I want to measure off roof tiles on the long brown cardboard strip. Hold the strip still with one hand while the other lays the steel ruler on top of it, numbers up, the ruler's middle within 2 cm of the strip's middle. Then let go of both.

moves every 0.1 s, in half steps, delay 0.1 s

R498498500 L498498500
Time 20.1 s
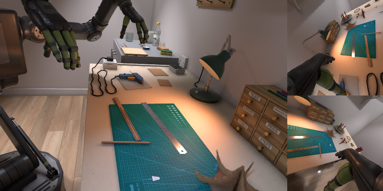C527 R449540371500600499584500446096t515488623i521606624m504606625r487607622l472604602e389504319 L491537470500600500416500554096t515512623i521394624m504394625r487393622l472396602e433542520

Lm500502500
Li498500500m500519499r500511501l500502501
L498496498i496500500m500544485r500542494l502524507
Li495500500m501554462r502563467l506554496
Lm502539457r503549448l507560468
Li498500500m502516470r502521458l505536455
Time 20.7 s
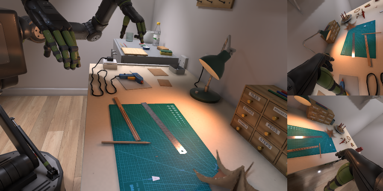C527 R449540372499600499584500446096t515488623i521606624m504606625r487607622l472604602e389504319 L492537469500600500416500554076t515512623i517395624m505448598r489451601l476440605e433542520

Lm501504488l501510466
Lm500501494
Lm500500496r500500498l500498495
Rt507504501i500503499m500501500 Lr500500498l500499497
Rt537527501i501509496m500509499r500504499 Lr500500498l501500498
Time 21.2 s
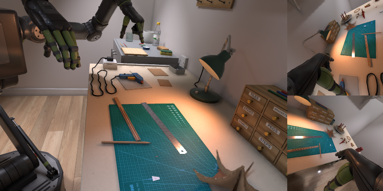C527 R449540372499600499584500446096t515488623i521606624m504606625r487607622l472604602e389504319 L492537469500600500416500554072t515512623i515394624m506456575r490460569l478461561e433542520

Rt557557487i503525486m500522495r499513495l497504497 Lr500500498
Rt548581466i505530479m500538483r497528485l494509493
Rt508585454i504527478m500534480r496530480l490516486
Rt485559465i503515485m501521484l491516485 Lr500499499
Rt481530481i501505495m501508492r498509492l495507493
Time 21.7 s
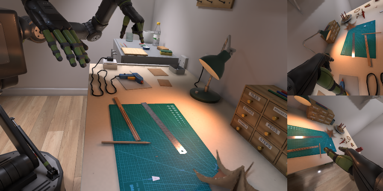C527 R449540372499600499584500446043t574585586i526638604m504648607r484638604l464615594e389504319 L492537469500600500416500554072t515512623i515394624m506456575r490461567l479461560e433542520

Rt489509495i501503497m500501499l498502497
Rt494498505i501494506m500476516r500488510l499498501
Rt492489513i502483514m500419518r503439521l502475513
Rt485482516i502475517m501394478r506402492l511434504
Rt478482512i502483511m501423442r506416449l516424470
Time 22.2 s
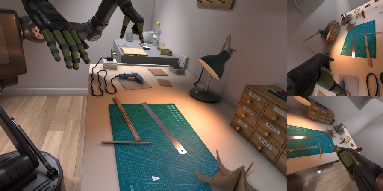C527 R449540372499600499584500446001t553594586i528628612m504592625r485600621l463601603e389504319 L492537469500600500416500554072t515512623i515394624m506456575r490460567l479461560e433542520

Rt482490506i501489505r503461440l511453450
Rt491497499i500493503l506488462
Rt498497500m500500494l502501486
Rt500496502m500501497l501501496
Rt500497502
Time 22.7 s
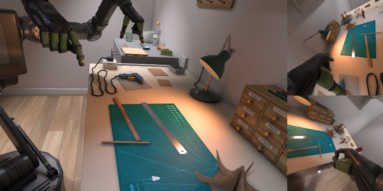C527 R449540372499600499584500446000t533581593i529610621m505540565r490538559l478537556e389504319 L492537469500600500416500554072t515512623i515394624m506456575r490460567l479461560e433542520

Rt500498501 Le505510497
hold
R498498498 L498498498e512514490
Le512514490
Le512514490
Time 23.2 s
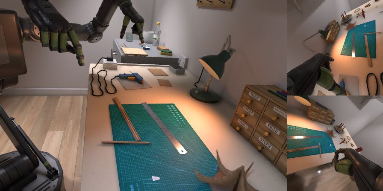C527 R449540371500600499584500446000t533578595i529610621m505541564r490538559l478538555e389504319 L491537470500600500416500554072t515512623i515394624m506456575r490460567l479461560e435544518

Le514520486
Le519520481
Le519520481
L502502484500498500500t500489502i500511502e519520481
L513510466496494499500e512510488
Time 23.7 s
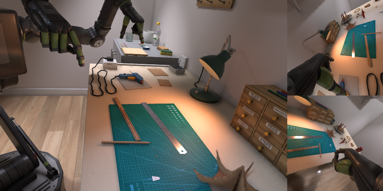C527 R449540371499600499584500446000t533578595i529610621m505541564r490538559l478538555e389504319 L492537469500600500416500554071t515512623i515395624m506456575r490460567l479461560e439548514

L523518443494490499500t500488500i500513499e509496491
L534526422492484501500t500491496i500511492e514488490
L540530409488482500500t500491491i500512486e519490485
L541534407488480498500t501488484i501511485e537514459
L541532405488480498500t501489486i501510490e548534439
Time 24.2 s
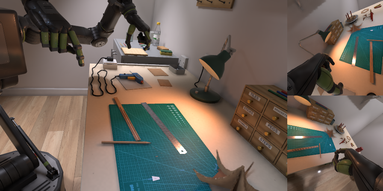C527 R449540371499600499584500446000t533578595i529610621m505541564r490538559l478538555e389504319 L500545451500600493409503542039t516492618i516419614m506456575r490460567l479461560e443547511

L541534403488482498500t501488491i501510496e547538430
L541534407488480498500t500489496i501510499e542536428
R496498499 L538534409488480498500t501488499i502511500
L538532409488482498500i501505500
L538532409490482498500i501505500
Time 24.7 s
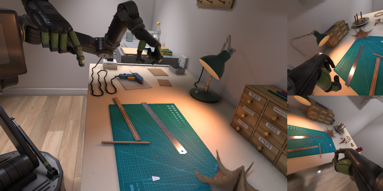C527 R449540371499600499584500446000t533578595i529610621m505541564r490538559l478538555e389504319 L512555425503598483403507524012t517473607i518435608m506456575r490460567l479461560e456557491

L538534409490480500500t500497500i500501500
L536534410488480500500t500500498i501507497m500500498r500500498l500500499
L536536410488480498500t500501500i500501500m500500499r500500499l500499500
L538536411490480498500t500497498i500504498l500500499
L538536411490482498500t501488495i501509495m500500498r500500498l500500498
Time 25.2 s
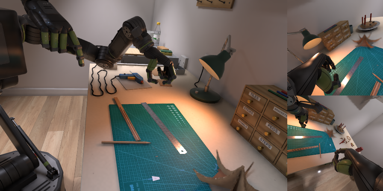C527 R449540371499600499584500446000t533578595i529610621m505541564r490538559l478538555e389504319 L524565400506596473400508505007t518470606i519440607m506456573r490460565l479461559e462563470

L538536411488482498500t500498500i500501500m500500501r500500501l501500500
L538540411488480498500t500502502i499495503r500500501l500500501
L538542411490480498500
L538542413490480498500
L536546412490482498500
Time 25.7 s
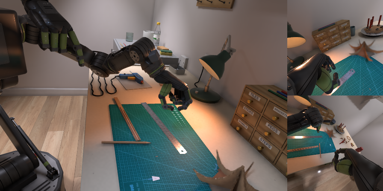C527 R449540371499600499584500446000t533578595i529610621m505541564r490538559l478538555e389504319 L536576375512593466401508487004t518467606i518439608m506456574r490460566l478461559e462565446

L533548420490484498500
L529550430490484498500
L523546445492486499500
L516536460494490499500
L510520477
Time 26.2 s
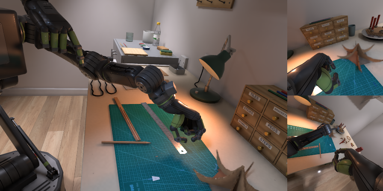C527 R449540371499600499584500446000t533578595i529610621m505541564r490538559l478538555e389504320 L545589355517590461404506473005t518467606i518439608m506456574r490460566l478461559e458559423

L503508492
L500500502
hold
hold
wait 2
L494496501
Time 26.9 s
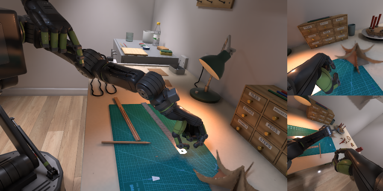C527 R449540371499600499584500446000t533578595i529610621m505541564r490538559l478538555e389504319 L546591353518590460404506471005t518467606i518439608m506456574r490460566l478461559e456556417

L493494503
hold
hold
L498498500
L498502502
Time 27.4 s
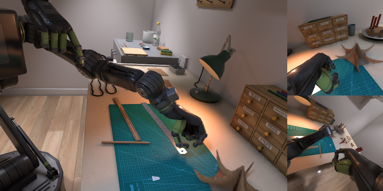C527 R449540371499600499584500446000t533578595i529610621m505541564r490538559l478538555e389504319 L545591353518590460404506471005t518467606i518439608m506456574r490460566l478461559e456557418

L501528508
L506554515
L504548511
L500522502
L496510499
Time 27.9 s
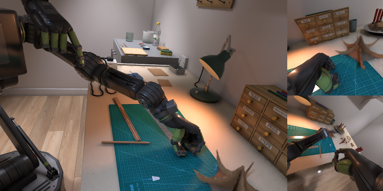C527 R449540371499600499584500446000t533578595i529610621m505541564r490538559l478538555e389504319 L547600355518590460404506471005t518467606i518439608m506456574r490460566l478461559e456559418

L496508501
L496508501
Lt499502502
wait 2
L491506505500494500500t499503503
L484504510500490500500
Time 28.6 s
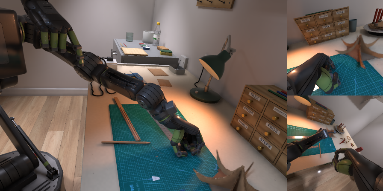C527 R449540371500600499584500446000t533578595i529610621m505541564r490538559l478538555e389504319 L547601355518590459404507471004t518467605i518439608m506456574r490460566l478461559e455559418

L483504518502488500500t498504503
L484504526504490503500
L482504538508492503500t496504502e509522534
L480504550512492504500t496504502
L477504559513494506500
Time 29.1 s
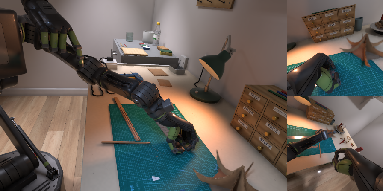C527 R449540371500600499584500446000t533578595i529610621m505541564r490538559l478538555e389504319 L543601360521591463407506463005t519467607i518439608m506456574r490460566l478461559e456565424

L471504566513496508500t496503501
L471506572515496508500
L470506574517498507500t496502501
L473504571515500506500
L474506563513500508500
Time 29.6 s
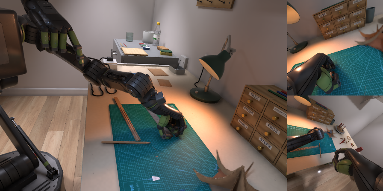C527 R449540371500600499584500447000t533578595i529610621m505541564r490538559l478538555e389504319 L536601377517595475408506460006t518469607i518439608m506456574r490460566l478461559e458572439

L478506547511500506500
L485506534510500504500t497501501
L491506519
hold
hold
